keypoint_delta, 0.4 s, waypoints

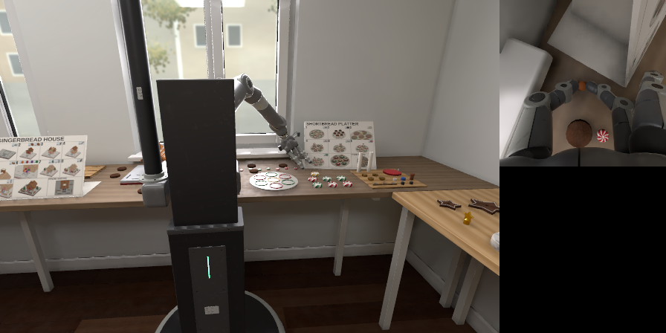R 289 472 1522, 46 87 19, 38 0 -92, 11, tips 0 -19 176, 30 112 168, 0 15 178, -30 112 166. Base. Camera 505, 0 32 95, 100 1 0

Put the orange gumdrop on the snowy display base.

R464444490495505490490503513t500504499i500505496m500494498r500498501
